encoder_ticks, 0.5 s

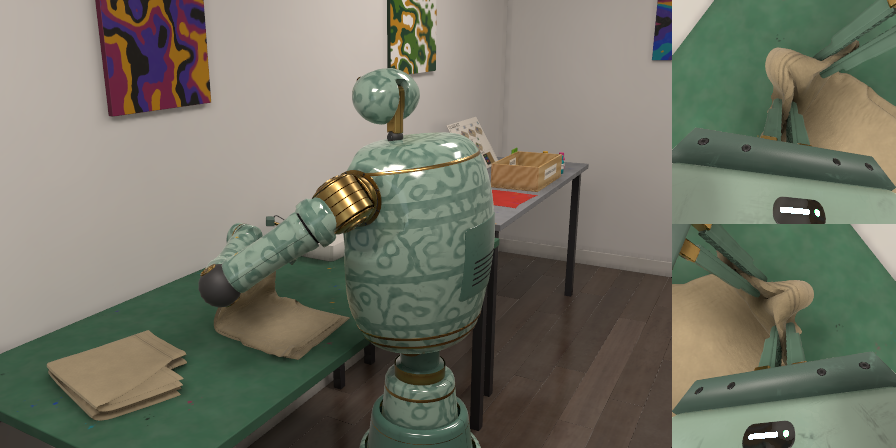R joints 65 35 -80 108 56 -63 27, 518 -35 109, 49 46 -74, 85 -43 30, 8. L joints 57 33 -69 106 59 -69 19, 528 46 107, 48 -44 -76, -86 -42 -30, 8. Torso joints 342. Base. Camera -663 1398 764, 52 -81 -27, -84 -54 -3
2782,2442,1139,3281,2683,1333,2351,8,2697,2423,1263,3259,2724,1258,2263,8,342,0,0,2048

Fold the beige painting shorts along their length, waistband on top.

2781,2442,1139,3282,2681,1333,2352,6,2694,2422,1262,3260,2714,1259,2265,5,342,-110,-2,2049
